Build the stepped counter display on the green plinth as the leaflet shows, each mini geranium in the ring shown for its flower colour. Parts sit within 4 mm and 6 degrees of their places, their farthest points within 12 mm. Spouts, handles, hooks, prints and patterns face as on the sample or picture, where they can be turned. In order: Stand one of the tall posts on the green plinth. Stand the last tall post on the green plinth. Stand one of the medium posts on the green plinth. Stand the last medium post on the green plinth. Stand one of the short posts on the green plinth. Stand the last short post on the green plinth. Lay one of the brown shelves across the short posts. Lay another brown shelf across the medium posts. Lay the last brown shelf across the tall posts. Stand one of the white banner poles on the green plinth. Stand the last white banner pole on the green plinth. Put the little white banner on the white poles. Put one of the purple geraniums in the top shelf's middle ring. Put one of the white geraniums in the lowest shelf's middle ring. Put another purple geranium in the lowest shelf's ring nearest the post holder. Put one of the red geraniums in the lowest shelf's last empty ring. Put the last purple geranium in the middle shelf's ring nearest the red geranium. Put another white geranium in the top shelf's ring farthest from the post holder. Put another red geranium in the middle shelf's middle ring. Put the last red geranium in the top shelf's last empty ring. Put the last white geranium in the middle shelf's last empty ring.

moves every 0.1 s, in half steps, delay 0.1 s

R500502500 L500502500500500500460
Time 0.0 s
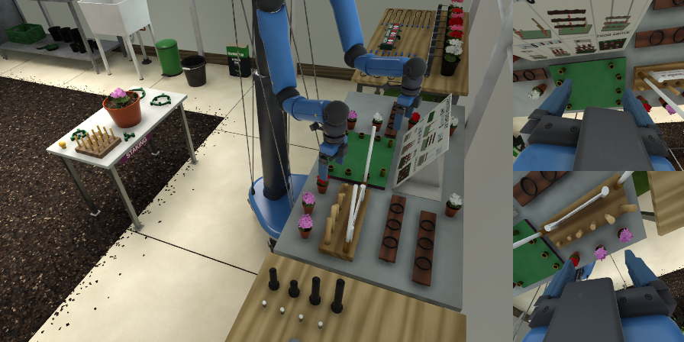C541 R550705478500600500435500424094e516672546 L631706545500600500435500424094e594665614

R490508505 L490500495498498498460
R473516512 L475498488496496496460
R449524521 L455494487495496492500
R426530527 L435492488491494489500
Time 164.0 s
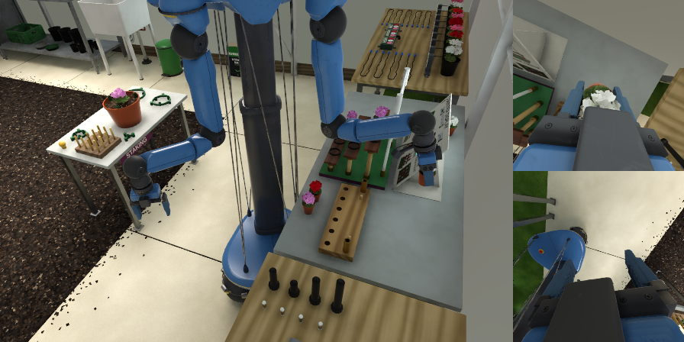C541 R388736465500600500401500489094e444690521 L631714470529596494481500402052e558689522

hold
B499499501
B495496503
B490491506
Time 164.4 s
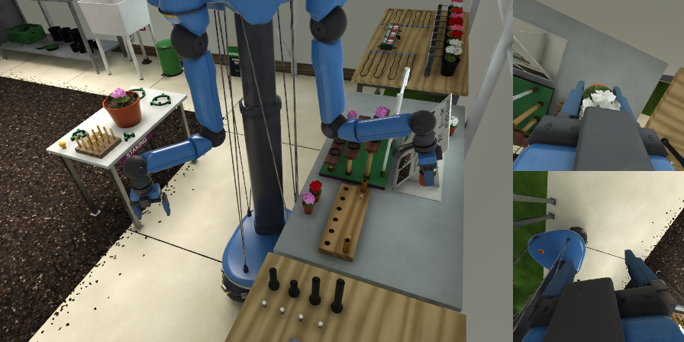C541 R388736465500600500401500489094e444690521 L631714471528596494480500402052e558689522

B484487508
B479483511
B474479514
B470475516
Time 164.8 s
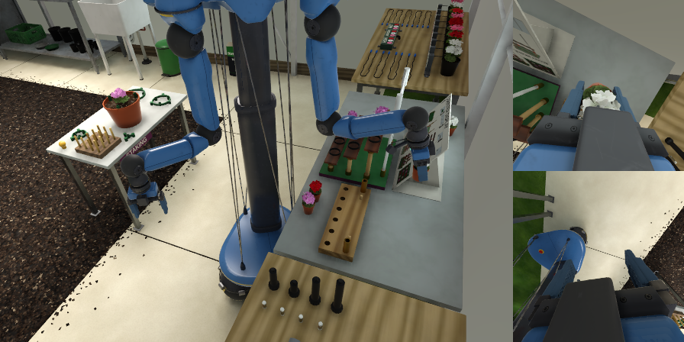C541 R384736468500600500401500486094e439690525 L627714480528596495482500402052e553689529

R498502502 B467472518
B465469520
B463468521
B461467521
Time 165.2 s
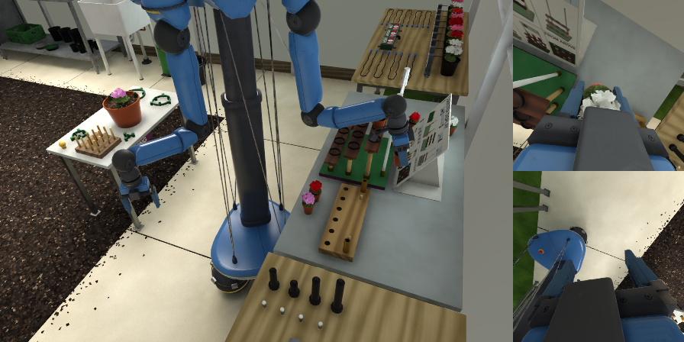C541 R375736475500600500402500481094e426690535 L617714500529596496488500401052e539689545

B460466522
B460465523
B461466522
B462467521
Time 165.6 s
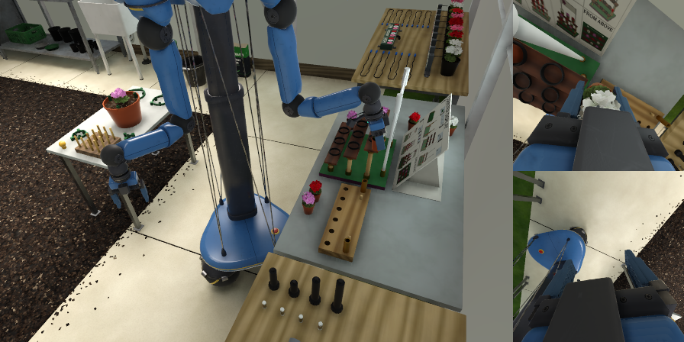C541 R362736483500600500403500474094e409690546 L602714525529596498495500400052e522689564

B464469520
L500504498 B467471519
B470474517
B473478515
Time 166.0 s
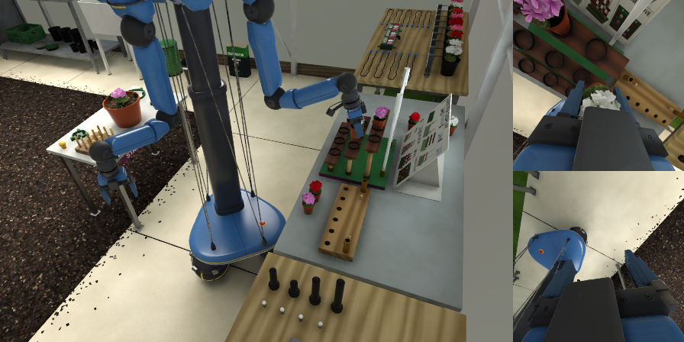C541 R350736489500600500405500468094e393690555 L586713546529596500501500400052e504689580

B477482512
B482485510
B488489507
B493494504
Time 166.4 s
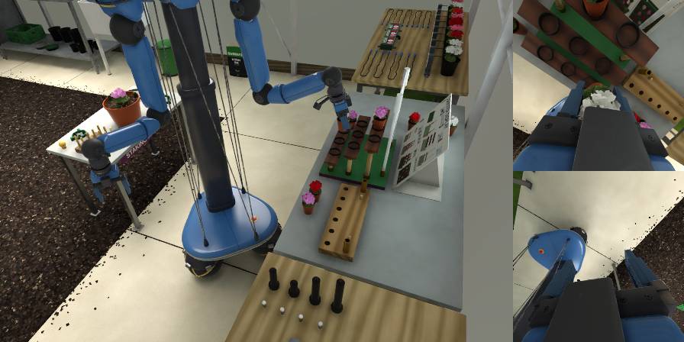C541 R342736493500600500407500464094e383690561 L576713559529596501505499400052e493689590

hold
hold
hold
hold
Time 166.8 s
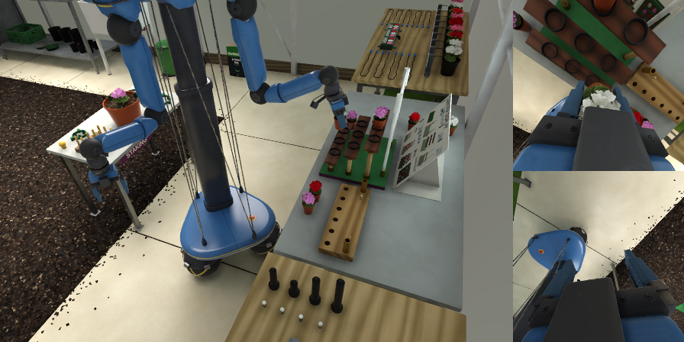C541 R341736493500600500407500464094e381690561 L574714561529596501506500400052e491689592

hold
hold
hold
hold
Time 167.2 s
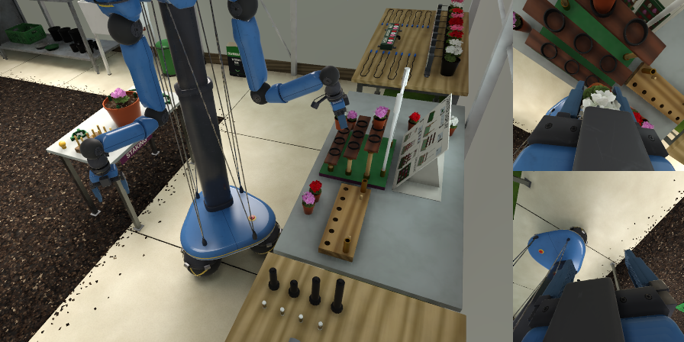C541 R341736493500600500407500464094e381690561 L575714561529596501506500400052e491689592

hold
L503518512500506500500
L506534526500514500500
L509550539500522500500
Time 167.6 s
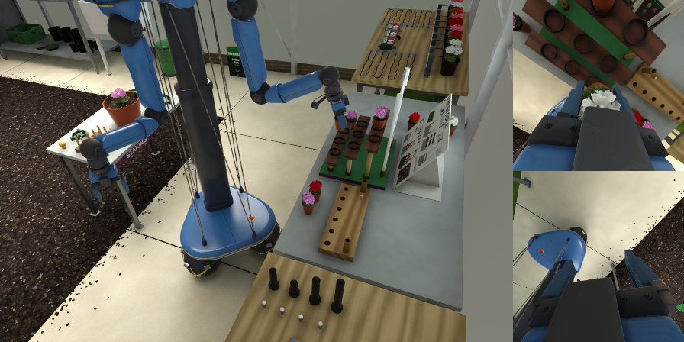C541 R341736493500600500407500464094e381690562 L575715562529596501504500400052e490689592

L513562549500528500500
L514568557500530500500
L516566557500530498500
L517568553500530498500
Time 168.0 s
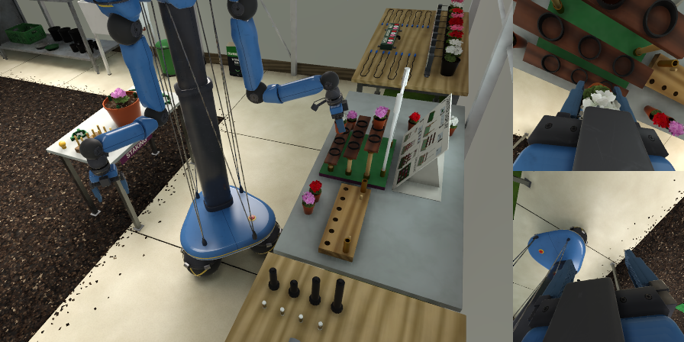C541 R341736493500600500407500464094e381690562 L578728573528596495484500401052e486690595

L515568545500530500500
L510556531500524500500
L505542514500516500500
L500524504
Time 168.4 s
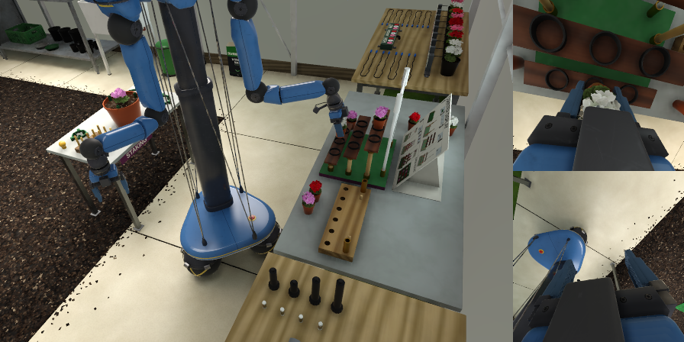C541 R341736493500600500407500464094e381690562 L581742582527596488463499407052e486690597

hold
L498502500
hold
L500504500
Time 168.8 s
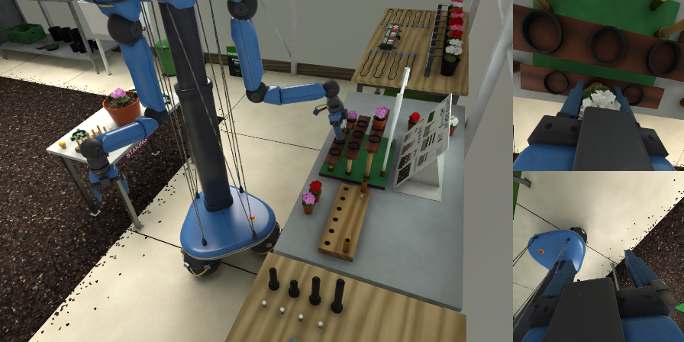C541 R341736493500600500407500464094e381690562 L581745583526596488460499408052e486690597

L500510502
L500518502
L500522502
L500520502
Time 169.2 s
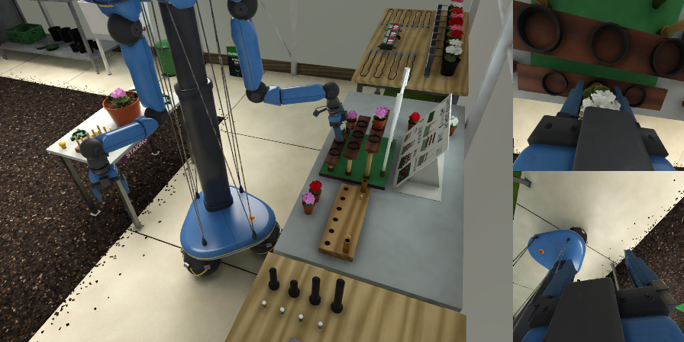C541 R341736493500600500407500464094e381690562 L581747583526596488460499408052e486690597

L500512500
hold
hold
L500502500500502500516
hold
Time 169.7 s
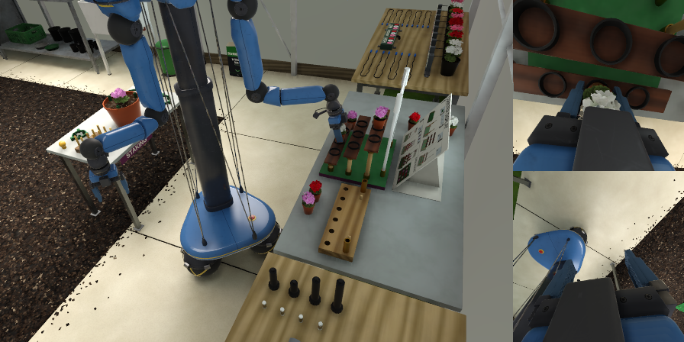C541 R341736493500600500407500464094e381690562 L581749583526596488460499408052e486690597

hold
hold
hold
hold
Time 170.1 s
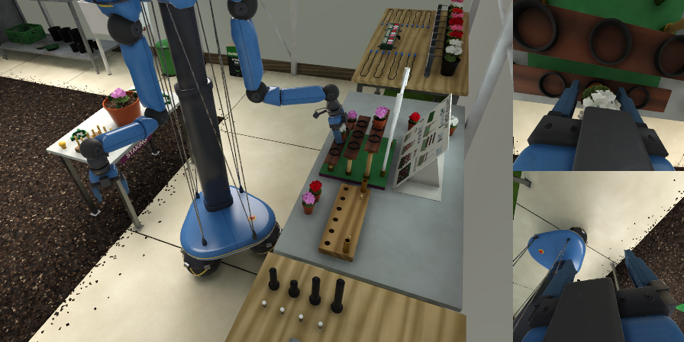C541 R341736493500600500407500464094e381690562 L581749583526596487459499409068e486690597

L500500500
L500482500
L500458500
L500438502500498500500
L498426500
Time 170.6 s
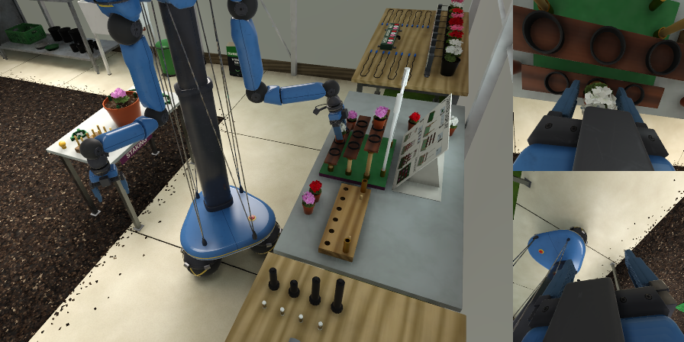C541 R341736493500600500407500464094e381690562 L581742583526596488460499409068e486690597

L498428498500498500500
L497438492500496500504
L488454473500492500500
L475468452500486500500
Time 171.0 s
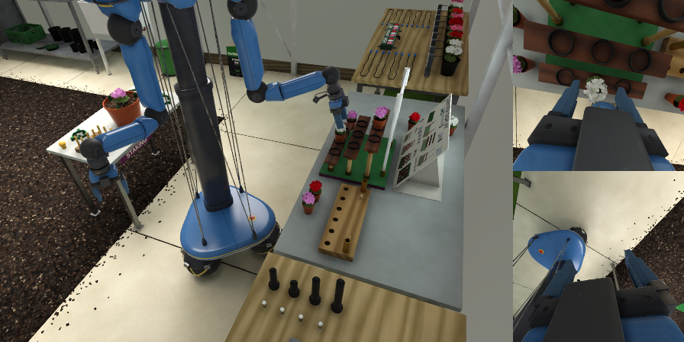C541 R341736493500600500407500464094e381690562 L580727582527596488462499407068e487690596

L462482431500482500500
L454492415500480500500
L450500408500478498500
L450506408500478498500
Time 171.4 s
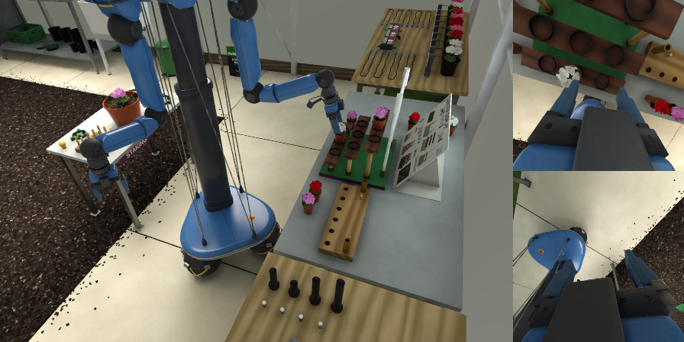C541 R341736493500600500407500464094e381690562 L571723565529595493476500403072e483690596

L454512409498478500500
L456518409498478502500
L456524409498480502500
L456530409498480500500
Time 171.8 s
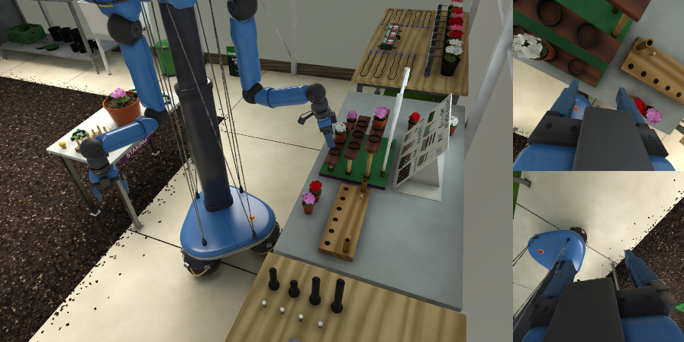C541 R341736493500600500407500464094e381690562 L560725545530595498493500400072e482690595

L456534411500478500500
L458534409500478500500
L458536411498478502500
L458536413498478502500
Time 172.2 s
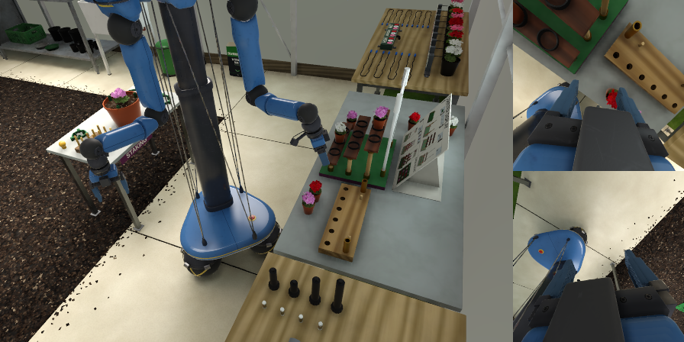C541 R341736493500600500407500464094e381690562 L551732525531595504510501400072e486689588

L456538413498478502500
L456538413498480502500
L460540415500480500500
L463540423500480500500
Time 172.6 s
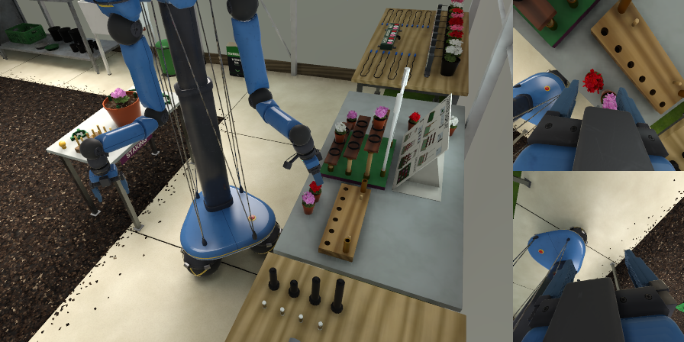C541 R341736493500600500407500464094e381690562 L541741506529595508526500403072e490687576

L472536444498484502500
L482530467498490502500
L491520485
hold
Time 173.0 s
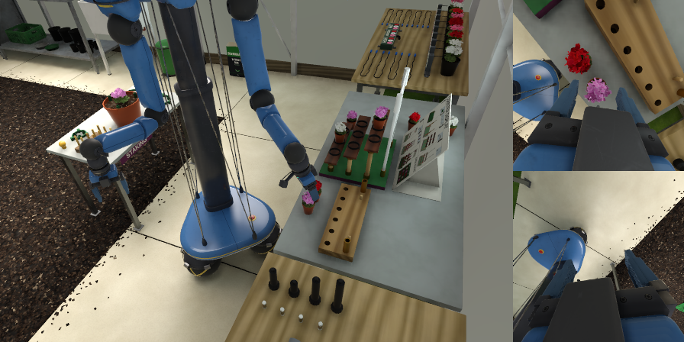C541 R341736493500600500407500464094e381690562 L535748495528595511536500407072e492683563

L500502500
hold
L500504500
L500520500
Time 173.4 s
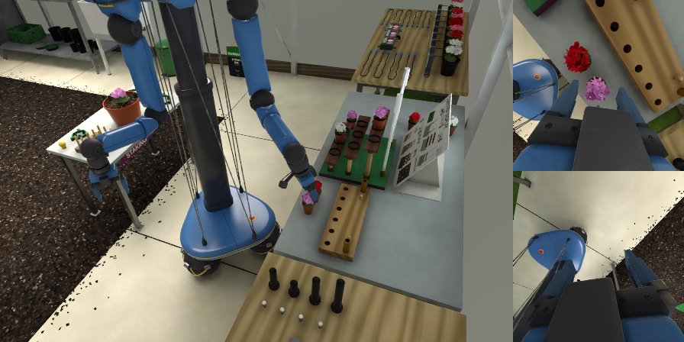C541 R341736493500600500407500464094e381690562 L535748494528595511536500407072e492682563

L502536500500500500496
L502548500
L500556500
L500558500500500500496
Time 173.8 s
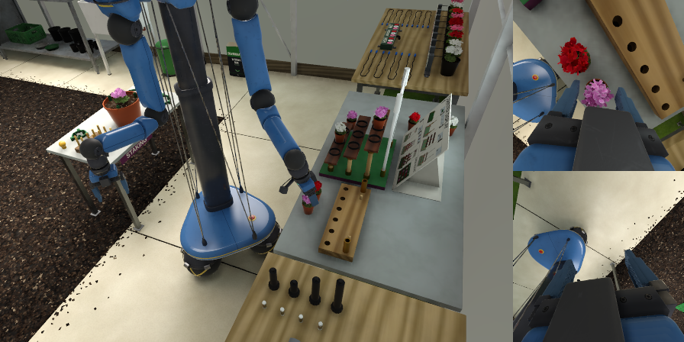C541 R341736493500600500407500464094e381690562 L535756495528595511536500407068e492682561

L500556500
L500550500498500500496
L500538500
L500522502500500500496
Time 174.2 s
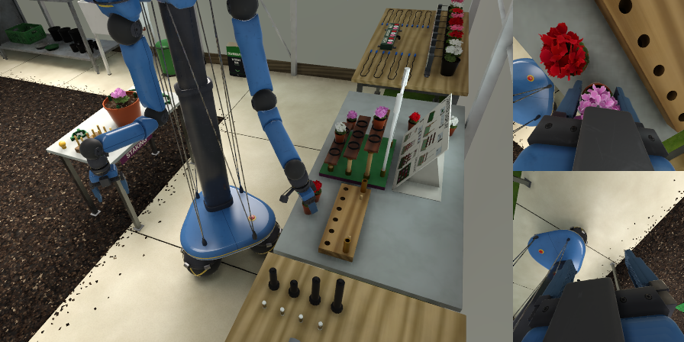C541 R341736493500600500407500464094e381690562 L535768495528595511536500407060e494680557

L500508500
L500502498500500500496
hold
L500502500500500500496
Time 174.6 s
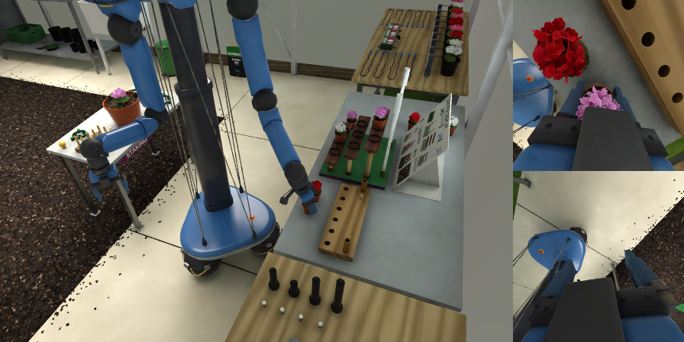C541 R341736493500600500407500464094e381690562 L535769495528595511536500407052e494679556

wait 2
L500484498
L498462498500502500500
L484444497500508500500
L470434498500512500500
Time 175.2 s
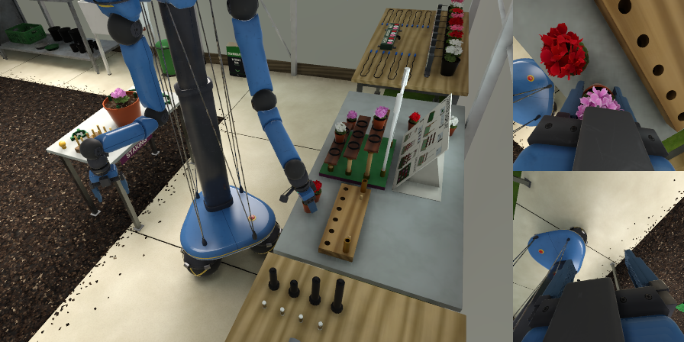C541 R341736493500600500407500464094e381690562 L535765494528595510536500407052e493680558

L470438502500512500500
L477446509500512500500
L494450526502512500500
L511452543502512500500
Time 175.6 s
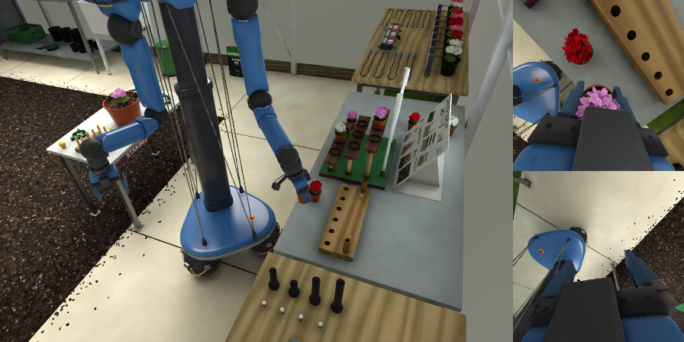C541 R341736493500600500407500464094e381690562 L529751495529596507527499404052e489684566

L528458560500516500500
L539460571500518500500
L547466575502518500500
L551472576502518498500
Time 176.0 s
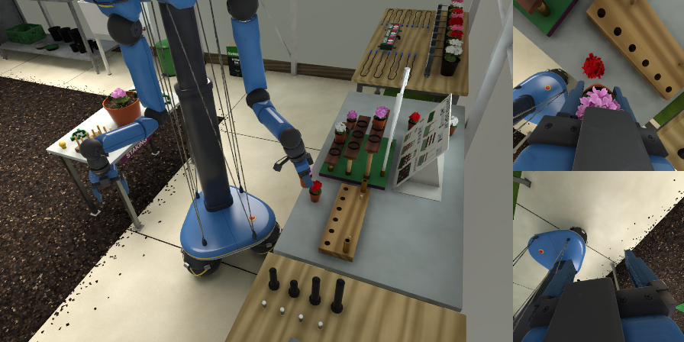C541 R341736493500600500407500464094e381690561 L535740507529596504515499401052e487688579

L551478578500520498500
L551484578500520500500
L553492578502520500500
L555498580502522498500
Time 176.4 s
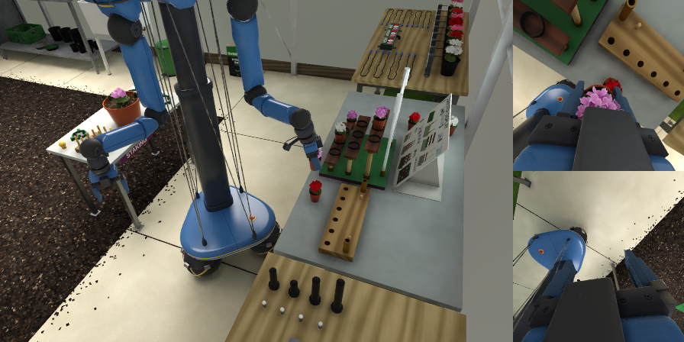C541 R341736493500600500407500464094e381690562 L546734524529596499500499400052e484690590

L553506580500522498500
L553512578500522498500
L553518578500522498500
L551524576500522500500
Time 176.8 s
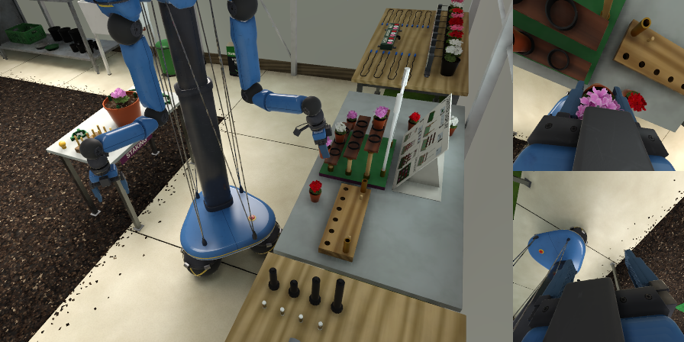C541 R341736493500600500407500464094e381690561 L558735542529595494483499402052e480690596

L549530573502524500500
L548532569502524498500
L537532553500518498500
L524530532500512500500
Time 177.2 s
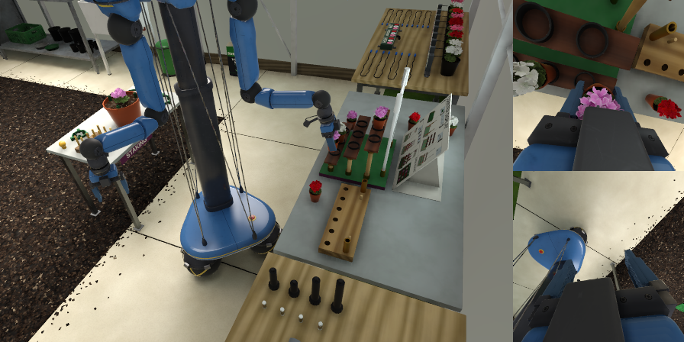C541 R341736493500600500407500464094e381690561 L569741558528595489465499406052e480690597

L511518515502506500500
hold
hold
hold
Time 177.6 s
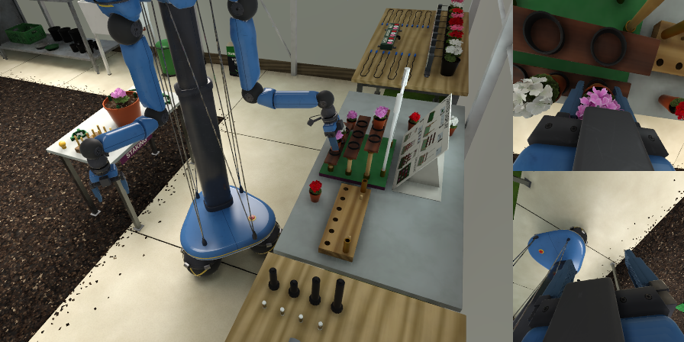C541 R341736493500600500407500464094e381690562 L572745563527595488460500408052e481690597

L498512500
L498520500
L500522500
L500520500
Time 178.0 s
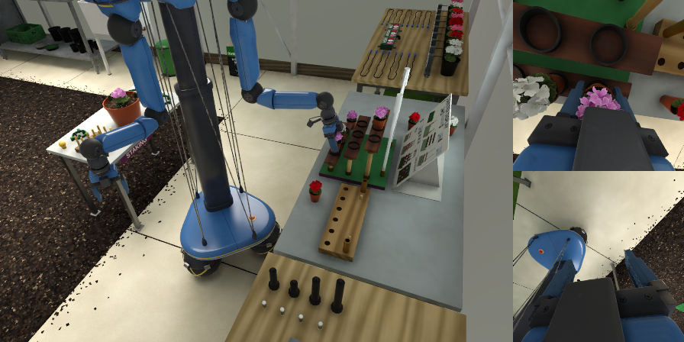C541 R341736493500600500407500464094e381690562 L572747563527595488460500408052e481690597

L500512500
hold
L500502500
hold
L500502500500500500516
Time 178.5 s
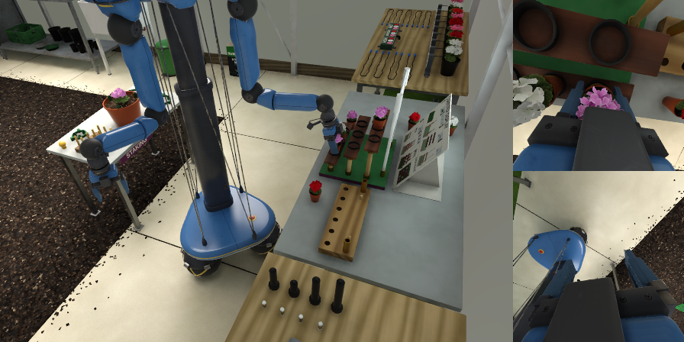C541 R341736493500600500407500464094e381690562 L572749563527595488460500408052e481690597

hold
hold
hold
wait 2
L500500500
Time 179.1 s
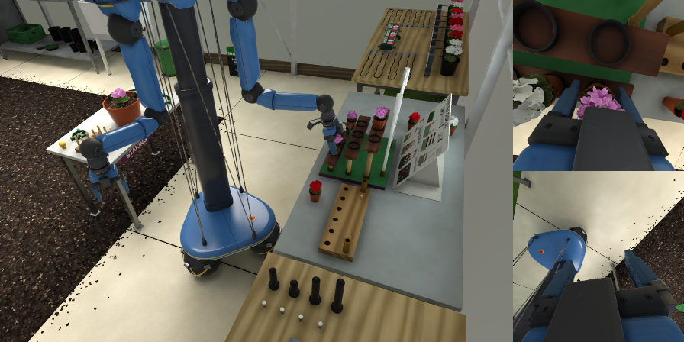C541 R341736493500600500407500464094e381690562 L572749563527595488460500408068e481690597

L500482500
L500462500500502500500
L500440500
L500424500500502500500
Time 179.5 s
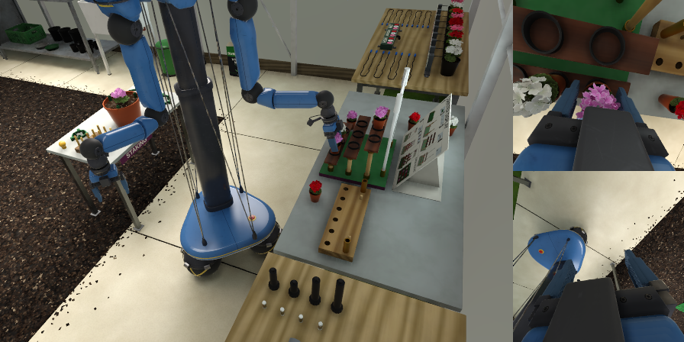C541 R341736493500600500407500464094e381690562 L572743563527595488459500409068e481690597

L498422496500506500500
L495428490500510500504
L484436471500520500500
L473446450500528500500
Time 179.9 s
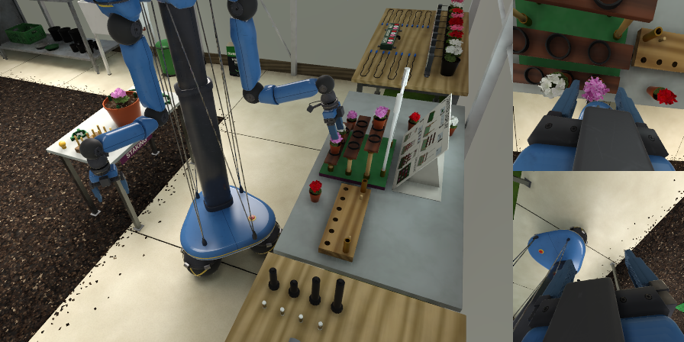C541 R341736493500600500407500464094e381690562 L571725561527595486454500411068e482690596

L464460435500532500500
L457474427500534502500
L453492419500536502500
L455510417498536500500
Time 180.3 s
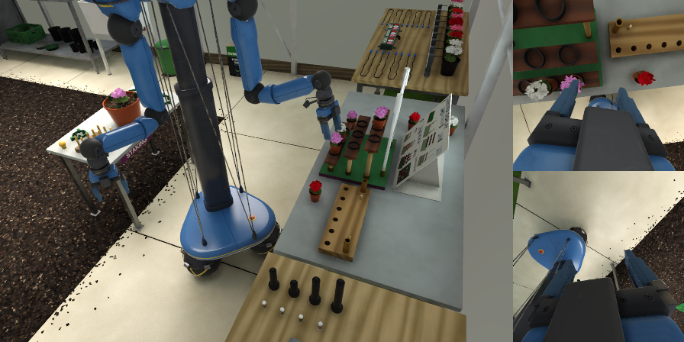C541 R341736493500600500407500464094e381690562 L562717546522595480433500426072e484690595

L455526419498536500500
L457536421500536500500
L459544423500536500500
L461550425498536502500
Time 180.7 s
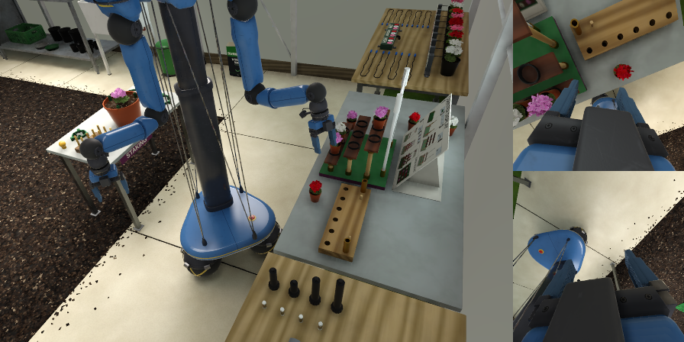C541 R341736493500600500407500464094e381690562 L552723528516595475415501447072e484690593

L465560430498536502500
L470566436500534500500
L473572448500534500500
L479574459498532500500
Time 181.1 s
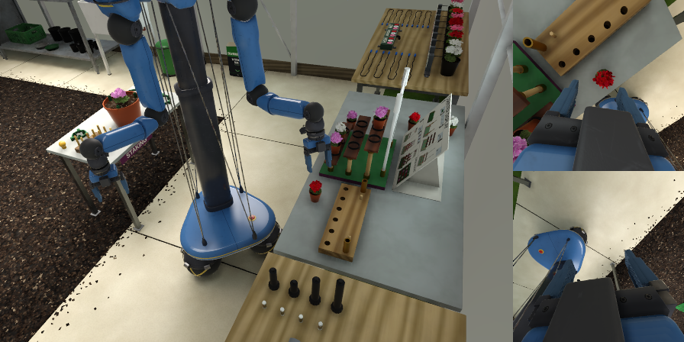C541 R341736493500600500407500464094e381690562 L545736513508596472404500472072e487689589

L488562473498524500500
L495544490500516500500
L498524498500508500500
hold
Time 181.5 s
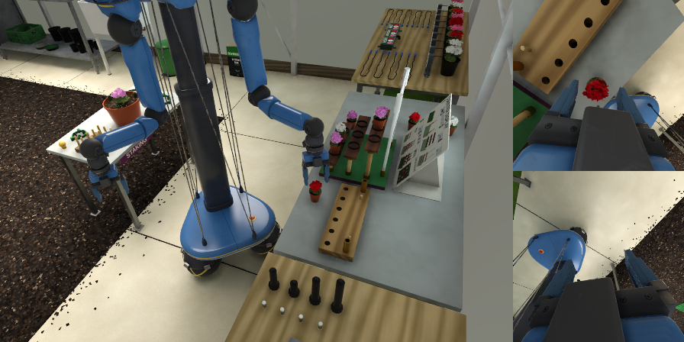C541 R341736493500600500407500464094e381690562 L542748508503596471401500489072e488689586

L500502500
hold
L500506500
L500520500
L500536500500500500496
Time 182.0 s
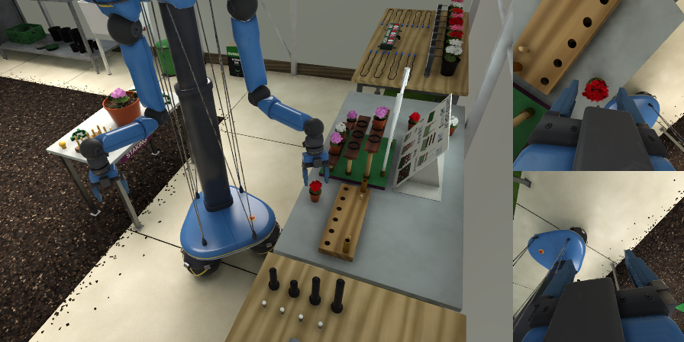C541 R341736493500600500407500464094e381690562 L542748508503596471401500489072e489689586

L500548500
L502556502
L500558502
L500558502500500500496
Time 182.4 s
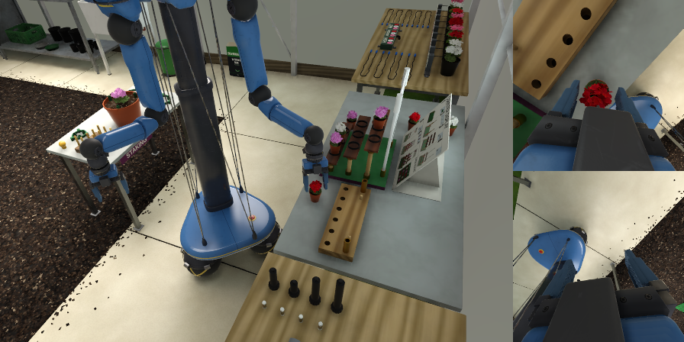C541 R341736493500600500407500464094e381690562 L542758508503596471401500489068e489689585

L500550500
L500538500500500500496
L500522500
L500508500500500500496
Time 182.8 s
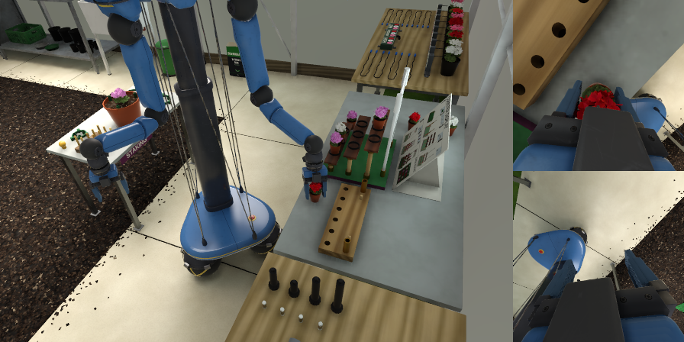C541 R341736493500600500407500464094e381690562 L542769508503596471401500489060e491688583

hold
L500502502500500500496
hold
L500502500500500500496
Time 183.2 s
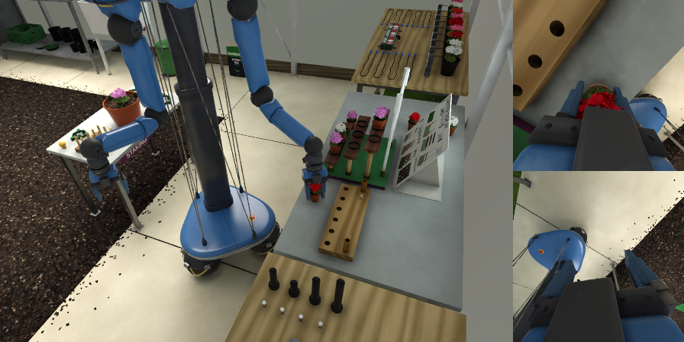C541 R341736493500600500407500464094e381690562 L542769508503596471401500489052e491688583

hold
hold
L500484502
L502466506500498500500
L504452524500492500500
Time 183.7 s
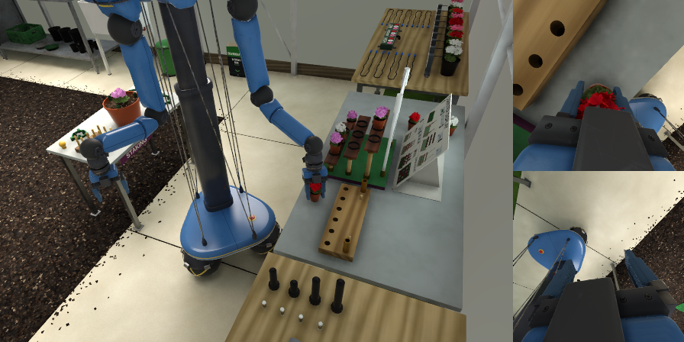C541 R341736493500600500407500464094e381690562 L542768508503596471401500489052e491688584

L509444545500488500500
L512440561500486500500
L513438569500484500500
L513438571500484500500
